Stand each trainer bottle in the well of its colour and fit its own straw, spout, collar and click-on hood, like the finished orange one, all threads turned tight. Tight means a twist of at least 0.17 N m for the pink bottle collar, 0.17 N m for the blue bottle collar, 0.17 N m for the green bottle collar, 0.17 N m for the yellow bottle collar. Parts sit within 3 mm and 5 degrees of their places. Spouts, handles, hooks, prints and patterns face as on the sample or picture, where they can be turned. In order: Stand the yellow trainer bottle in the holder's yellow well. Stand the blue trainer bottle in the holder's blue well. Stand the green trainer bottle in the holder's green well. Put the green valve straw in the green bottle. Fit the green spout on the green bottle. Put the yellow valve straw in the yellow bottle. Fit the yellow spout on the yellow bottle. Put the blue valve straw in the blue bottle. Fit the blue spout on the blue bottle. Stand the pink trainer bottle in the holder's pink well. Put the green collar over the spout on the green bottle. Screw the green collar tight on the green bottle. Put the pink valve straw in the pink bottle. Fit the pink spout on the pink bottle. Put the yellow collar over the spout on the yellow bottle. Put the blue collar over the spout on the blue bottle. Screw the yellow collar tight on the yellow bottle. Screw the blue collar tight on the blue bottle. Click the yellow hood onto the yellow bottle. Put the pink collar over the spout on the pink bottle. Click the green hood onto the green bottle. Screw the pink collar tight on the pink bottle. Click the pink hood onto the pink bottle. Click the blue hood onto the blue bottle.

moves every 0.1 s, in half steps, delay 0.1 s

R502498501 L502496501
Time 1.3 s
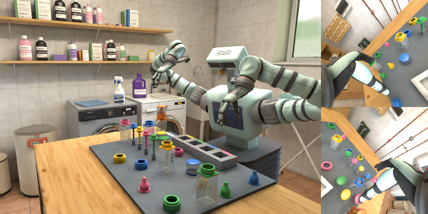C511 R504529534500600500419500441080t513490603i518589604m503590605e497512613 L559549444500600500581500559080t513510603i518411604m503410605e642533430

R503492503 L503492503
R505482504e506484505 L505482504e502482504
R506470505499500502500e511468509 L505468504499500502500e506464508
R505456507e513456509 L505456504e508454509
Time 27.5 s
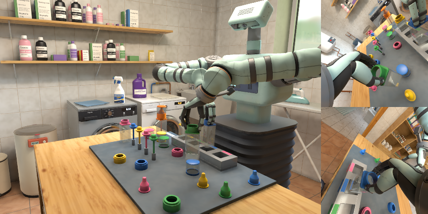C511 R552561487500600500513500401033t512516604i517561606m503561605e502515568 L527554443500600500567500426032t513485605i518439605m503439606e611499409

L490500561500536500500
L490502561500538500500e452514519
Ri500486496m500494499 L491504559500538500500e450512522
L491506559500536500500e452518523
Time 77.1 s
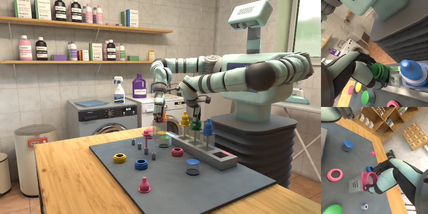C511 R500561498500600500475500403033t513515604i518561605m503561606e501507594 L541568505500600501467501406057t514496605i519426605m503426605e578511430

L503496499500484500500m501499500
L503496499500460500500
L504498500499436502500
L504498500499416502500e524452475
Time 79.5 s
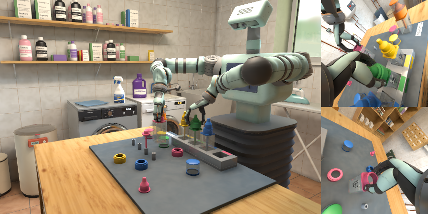C511 R500561499500600500475500403033t513515604i518561605m503561606e501507594 L541568505500600500598499480044t514490605i518434605m503433605e580507428

L504498498500594500500t500479496
L504498498501592498500
L503498499501590498500
L499498497502586501500e500500500
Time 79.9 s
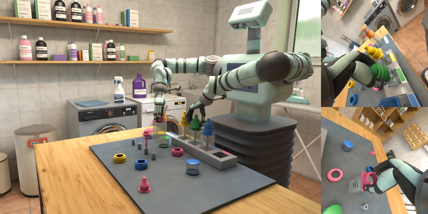C511 R500561498500600500475500403033t513515604i518561605m503561606e501507594 L542569505501600499561499421044t514490605i517434605m503433605e584499424

L499498497502584501500e494546503
L502498497501588498500
L503498499501588498500t498479497
L503498499501570498500
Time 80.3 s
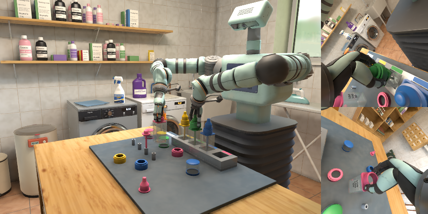C511 R500561498500600500475500403033t513515604i518561605m503561606e501507594 L541569504500600500500500400044t514490605i517434605m503433605e581509427

L502498501500550500500t499485498i500510499m501506499
L502498501499528502500t501495500i500503500m500502500
L504498500499512502500t501500500i500499500m500499500
Lt501501500i500498500m500499500
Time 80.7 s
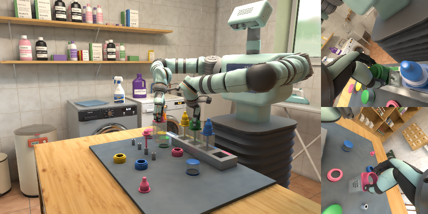C511 R500561499500600500475500403033t513515604i518561605m503561606e501507594 L541569505500600501467501406045t514492605i518434605m503433605e578512430

Lt500501500i500498500m500498500
Lt500502500i500498500m500497500
Lt500506500i500493500m500493500
Lt499505500
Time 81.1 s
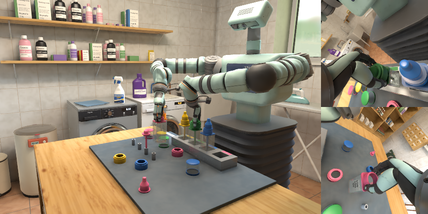C511 R500561498500600500475500403033t513515604i518561605m503561606e501507594 L541569504500600501467500406050t514493605i518431605m503430605e578512430

Rt501520495m500493497 Lt499503500m501495500
L502496501500496500500
L502496501500476500500
L503498499500452500500
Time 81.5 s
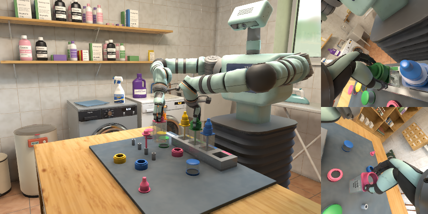C511 R500561498500600500475500403033t512515604i518561605m503561605e501507594 L541569505500600500470500404060t513497605i518425605m503424605e579511429

L504498500500430500500
L503498499500414500500
L502498501499412502500
L505496503500414500500e506456497
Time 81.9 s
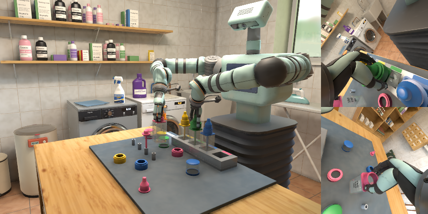C511 R500561498500600500475500403033t512515604i518561605m503561605e501507594 L541569504500600499527499404060t513498605i518425605m504424605e584502424

L504496505500414500500e509518492
L501496503502408501500
L497496501501404503500
L497498501501404503500
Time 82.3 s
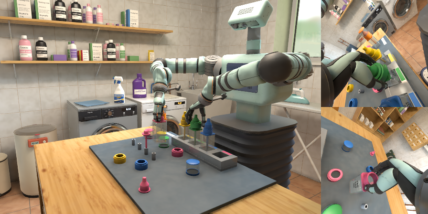C511 R500561498500600500475500403033t512515604i518561605m503561605e501507594 L541569505501600500581499442060t513498605i518425605m504424605e584507424

L497496501501404503500
L499496502499408502500t500499500i500502500m500502500
L499496502497426501500t500498500i500503500m500501500
L500498500497448501500t500492500i500506500m500503500
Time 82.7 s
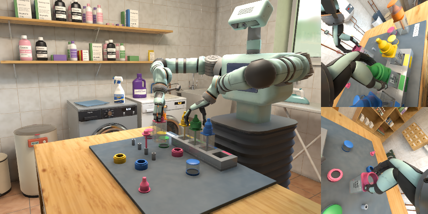C511 R500561498500600501475500403033t512515604i518561605m503561605e501507594 L541569505500600501600500508059t513497605i518426605m504425605e574508435

L503498499497470501500t499497500m500504500
L503496499500486500500t499493500i500509500m500509500
L504498498500496500500t500490500i500512500m500512500
L503498499500502500500t500501500i500500501m500505500
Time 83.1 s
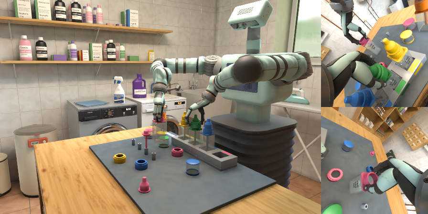C511 R500561499500600500475500403033t512515604i518561605m503561605e501507594 L540569505500600500596500528048t512492605i518433605m504431605e571506439

L503498499500520500500t500497500i500501500m500500499
L504498500500542500500t501488499i500506499m500501499
L504498500500566500500t500480498i499512498m500504499e543518446
L505498499500584500500t500479497i499513498m500506499
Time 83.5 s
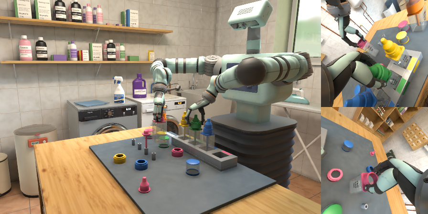C511 R500561499500600500475500403033t512515604i518561605m503561605e501507594 L541569505500600500600500505046t513491605i518434606m503432605e576509432

L506498497500592500500t500479496i499515497m500508498
L504498498500594500500t500479496m500509498
L504498498500594500500i500516497
L504498498501594498500i500515497m501508499
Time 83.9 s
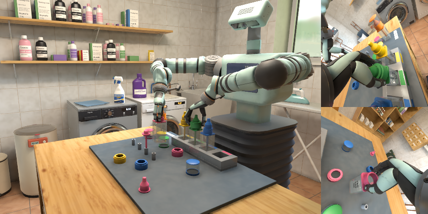C511 R500561498500600500475500403033t512515604i518561605m503561605e501507594 L541569505500600499579499439044t514490605i517434605m503433605e585506423

L501498498501592498500
Rt500520495m501493498 L499498497502588501500
L499498497500588500500
L503498499501592498500
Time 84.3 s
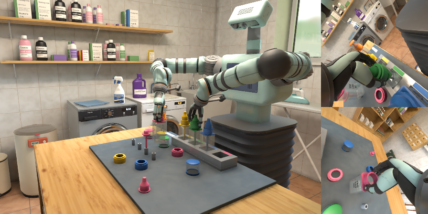C511 R500561499500600500475500403033t512515604i518561605m503561605e501507594 L541569505499600499522500403044t514490605i518434605m503433605e583505425

L503498499501578498500
L503498499501556498500t499482497i500513498m500507499
L503498499498532499500t499492500i500505500m500503500
L503498499497516501500t500501500i500499500m500499500
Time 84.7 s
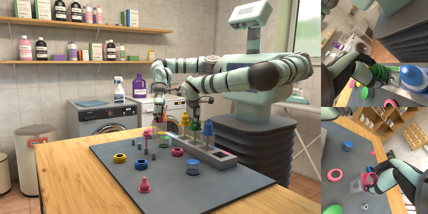C511 R500561498500600500475500403033t511515604i518561605m503561605e501507594 L541569504500600501471501404044t513491604i518434605m503433605e579511430

Lm500499500
Lt500501500i500498500m500498500
L503496499500500500500t500502500i500498500m500498500
Lt500504500i500495500m500495500
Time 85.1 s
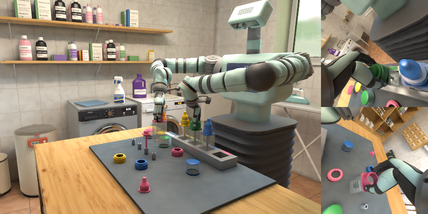C511 R500561498500600500475500403033t511515604i518561605m503561605e501507594 L541569504500600500467500406049t513493605i518431605m503431605e578511430

Lt500505500i500493500m500494500
Rt503520495i499486496
Lt499502500
L502498501500498500500
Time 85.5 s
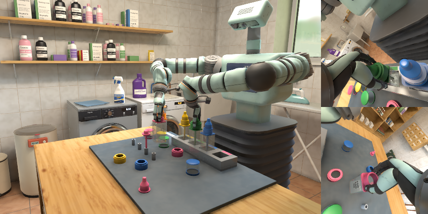C511 R500561498500600500475500403033t512515604i518561605m503561605e501507594 L541569504500600500467500406060t513497605i518425605m503425605e578511430

L502498501500482500500
L504498500500460500500t500499500
L504498500500436500500
L503498499499418502500
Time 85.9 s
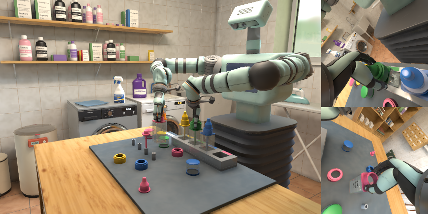C511 R500561498500600500475500403033t512515604i518561605m503561605e501507594 L541569505500600500496500400060t513497605i518425605m503425605e582509426

L503498499499412502500
L503496502502414501500
L505496503503414499500e510500490
L502498504500410500500e505548491
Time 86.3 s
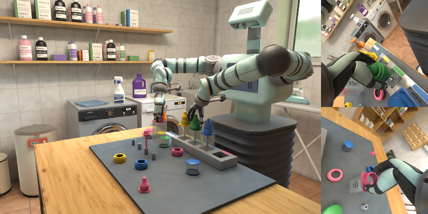C511 R500561499500600500475500403033t512515604i518561605m503561605e501507594 L542569505501600499558499419059t513497605i518425605m503425605e585501423

L497496501501404503500
L497494501501404503500
L499496502499404502500
L499496502499406502500m500501500
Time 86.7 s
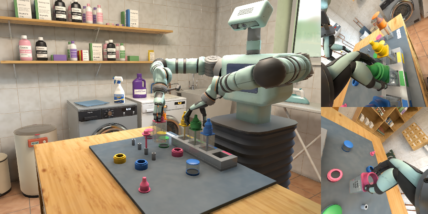C511 R500561498500600501475500403033t512515604i518561605m503561605e501507594 L541569505501600500598499479059t513497605i518425605m503425605e580508428

L499496502499420502500t500499500i500501500
L499498502497440501500t500491500i499506500m500503500
L500498500497462501500t500498500i500503500
L501498498499482502500t500494500i500507500m500508500
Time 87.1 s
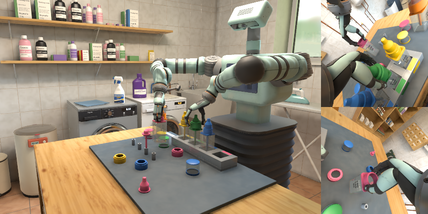C511 R500561499500600500475500403033t512515604i518561605m503561605e501507594 L540569505500600500597500525052t513492605i518428605m503427605e571506439

L504498498500494500500t500491500i500510500m500512500
Lt500493500i500509500m500509500
L503498499498516499500t500499500i500501500m500500499
L504498500498540499500t500487499i500505499m500502499
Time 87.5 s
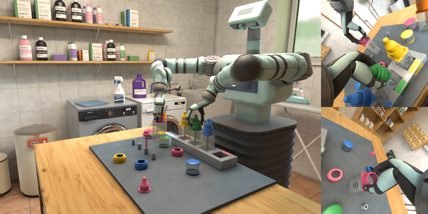C511 R500561498500600500475500403033t512515604i518561605m503561605e501507594 L540569505500600500597500523046t513492605i518433606m503433606e571506439

L505498499500566500500t501476496i499512498m500506498
L505498499503590499500t501471494i499517497m501509498
L506498497501604498500t501473494e560496436
L505500496500608500500t500472493i500519496m501512497
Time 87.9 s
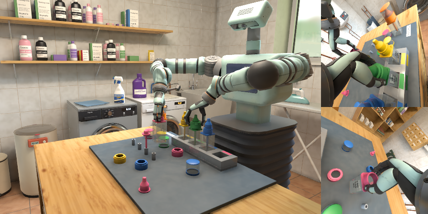C511 R500561498500600500475500403033t512515604i518561605m503561605e501507594 L541569505501600499592499461044t514489605i518433605m503432605e582509426

L504500498502602501500
L503498499503594499500m500512498
L499498497500586500500e495488504
L498498496500578500500e496536502
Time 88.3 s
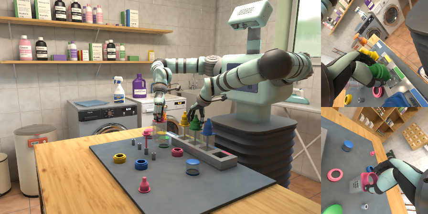C511 R500561499500600500475500403033t512515604i518561605m503561605e501507594 L541569505500600499542499409043t514489605i518433605m503433605e585503423

L501498498501570498500
L503498499501558498500
L503498499500546500500
L503498499500540500500
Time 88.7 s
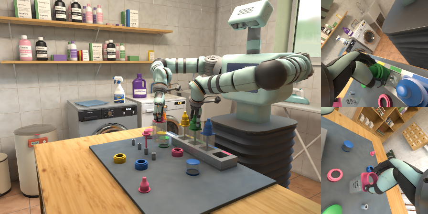C511 R500561498500600501475500403033t512515604i518561605m503561605e501507594 L541569504500600500498500400043t515489605i519433605m502433605e583510426

L502498501500540500500
L503498499500540500500t497472493
L503498499498536499500
L503498499497520501500t494472493
